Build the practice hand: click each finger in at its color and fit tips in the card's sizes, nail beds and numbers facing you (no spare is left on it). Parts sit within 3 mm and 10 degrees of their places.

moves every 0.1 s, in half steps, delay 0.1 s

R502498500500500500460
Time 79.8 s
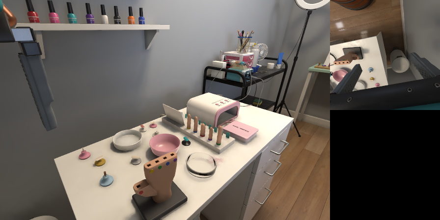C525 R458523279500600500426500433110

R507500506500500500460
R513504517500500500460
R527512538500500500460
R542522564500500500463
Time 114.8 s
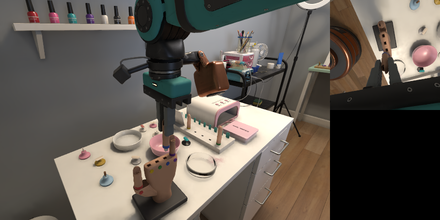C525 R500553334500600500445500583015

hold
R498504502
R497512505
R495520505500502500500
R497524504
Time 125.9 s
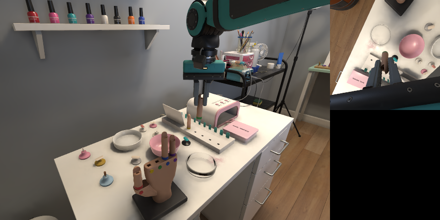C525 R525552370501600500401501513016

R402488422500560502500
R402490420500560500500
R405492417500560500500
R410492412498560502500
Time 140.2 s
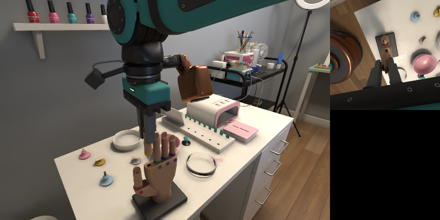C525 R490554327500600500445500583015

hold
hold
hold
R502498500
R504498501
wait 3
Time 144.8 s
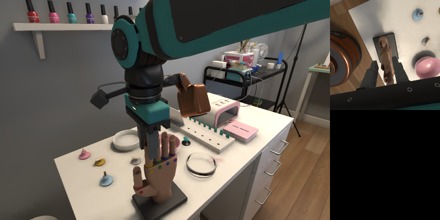C525 R490564329500600500445500584032

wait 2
R500482500
R500462500500500500486
R502432500500498500500
R505414503500494500500
R517414516500484500500
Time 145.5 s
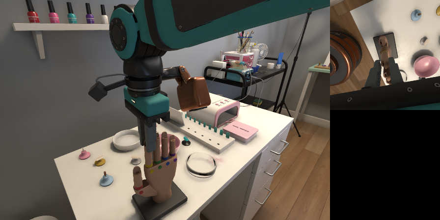C525 R490558329500600500445500584018

R530428531500474500500
R547454551500466500500
R560478566500460500500
R570502576500456500500
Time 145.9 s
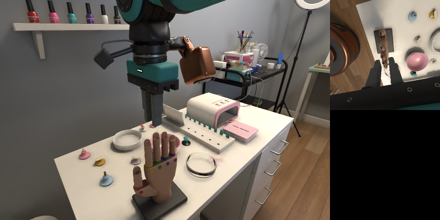C525 R494545334500600500434500575018

R573518581500454500500
R573528579502452500500
R572534576502452500500
R570538574502454500500
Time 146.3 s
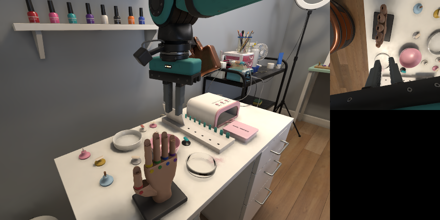C525 R507548348500600499416500554018

R568542574500454500500
R566546573500454498500
R567548571502454498500
R565550571502454500500
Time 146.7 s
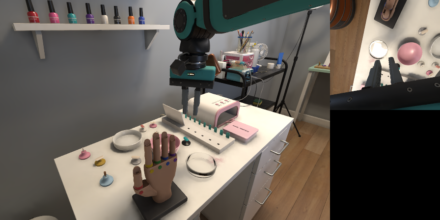C525 R519555361500600499404500528018

R565550571502454500500
R565550571500454500500
R565552571500454498500
R565552569502454500500
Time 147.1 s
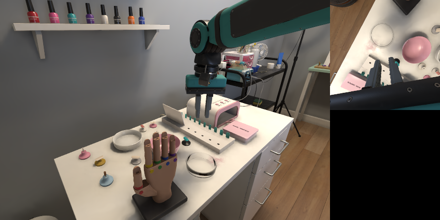C525 R531565374500600499400500499018

R563554568502452500500
R563554568502452500500
R561556568500454500500
R563554568500454500500
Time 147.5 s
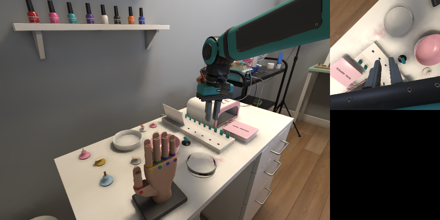C525 R542575387500600500405500470018

R562554566502454500500
R560554566502458498500
R555552559502464498500
R543542548500476498500
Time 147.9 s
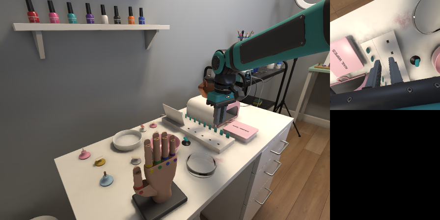C525 R553585399500600500417499445018

R532526533500486500500
R517512516
R507502506
hold
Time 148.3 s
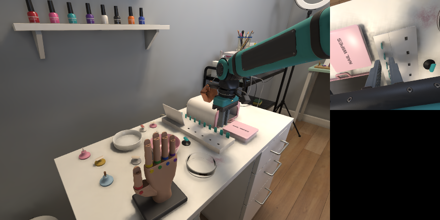C525 R560591406500600499424500435018

hold
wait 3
R499496496
hold
hold
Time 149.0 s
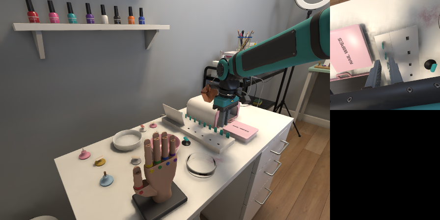C525 R560592406500600499424500435018

hold
R498504498
R498512498
R498526498
R500534498
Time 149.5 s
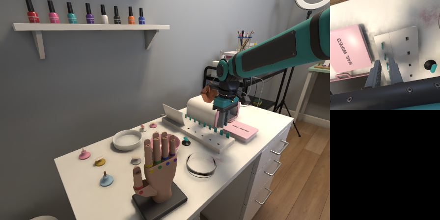C525 R560593406500600499424500435018

R500532498
R501524496
hold
R498504498
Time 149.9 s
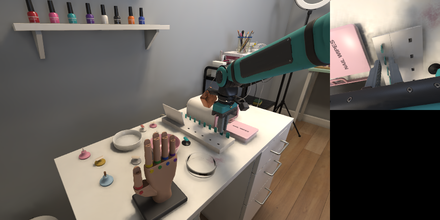C525 R560598406500600499424500435018

hold
R500498498500500500482
R500496498
hold
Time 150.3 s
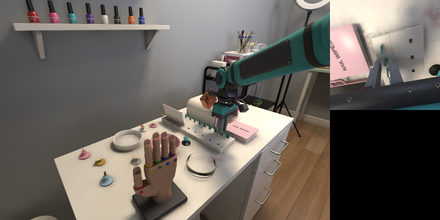C525 R560599406500600499424500435010

hold
hold
hold
R500478498
R500458498502502500500
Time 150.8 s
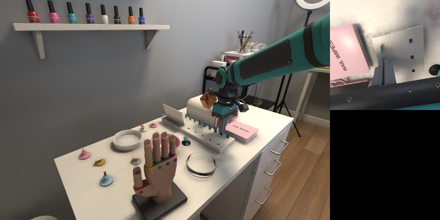C525 R560599406500600499424500435002

R497432495502508500500
R490416490500516500500
R478402479500528500500
R464398468500536500500
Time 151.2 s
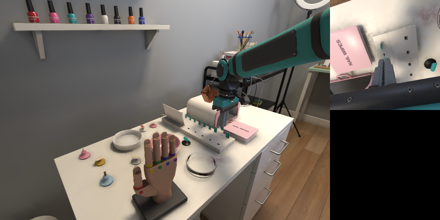C525 R559590406500600500421500439002

R447406452500542500500
R434418443500544500500
R424432433500546500500
R419444430500546500500
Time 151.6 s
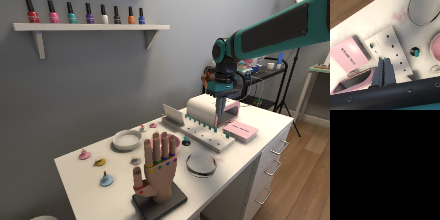C525 R551573399500600500408500460002

R414456425500544500500
R412464424500544500500
R410472422500544500500
R408478422500546500500
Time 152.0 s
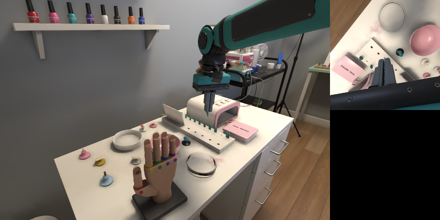C525 R536565386500600500401500487002

R408482420500546502500
R408486420500544502500
R408488420500544502500
R408490422500544500500
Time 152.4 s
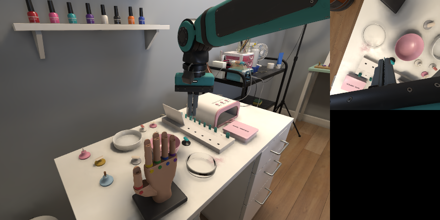C525 R519562373500600500401500515002

R408494422498546500500
R408494422498546500500
R408492420500544502500
R411492418500544502500
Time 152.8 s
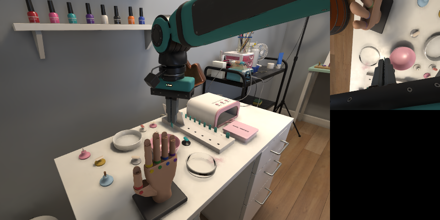C525 R503561359501600500409501542002

R413492417500544502500
R418496413500546500500
R429498408500544500500
R447502403500542502500
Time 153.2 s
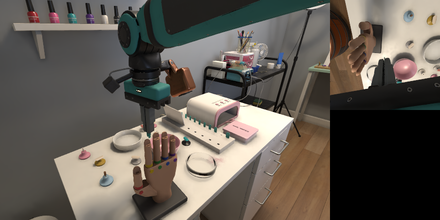C525 R487560345500600500424500565002

R477506405498536502500
R503510415498530502500
R521510437498520500500
R525508460
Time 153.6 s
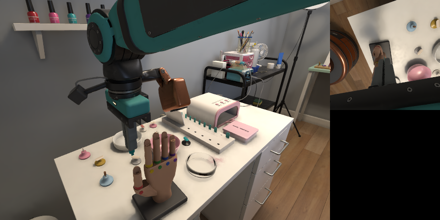C525 R480562329500600500441500581002

R516504481
R510502492500500500500
hold
hold
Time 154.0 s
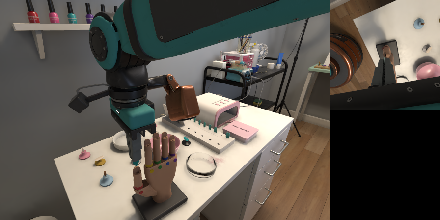C525 R483563323500600500445500584002

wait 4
R502498500
hold
hold
hold
R502504500
R500510500
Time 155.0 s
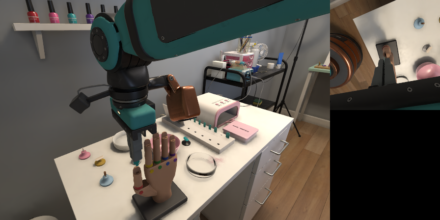C525 R484563324500600500445500584002

R500516502
R500520500
R502522500
R502522498
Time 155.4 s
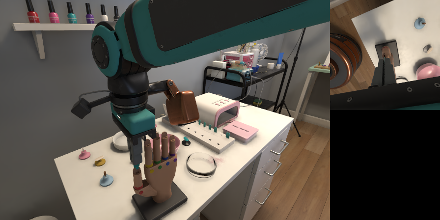C525 R483567324500600500445500584002

R500518498
R500514498
hold
R502504500
